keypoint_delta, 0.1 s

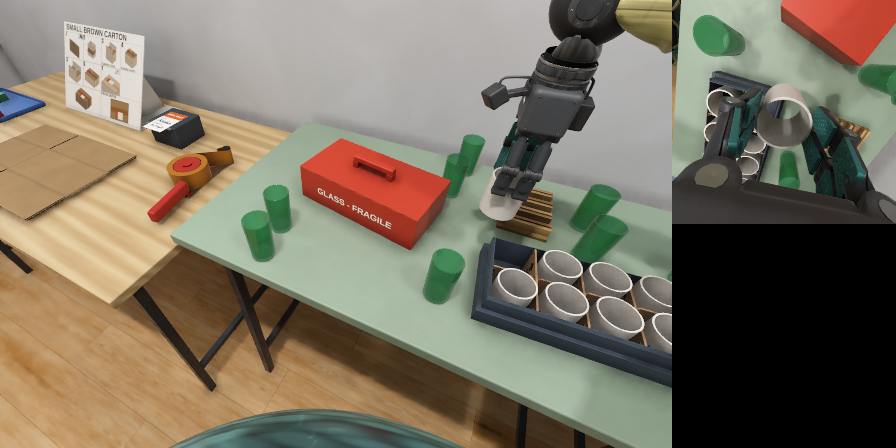R 281 302 415, 0 100 1, 39 -1 92, 58. Base. Camera 498, 0 70 71, 100 0 0

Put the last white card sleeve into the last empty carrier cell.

R525511465503498501499500492 B500500500
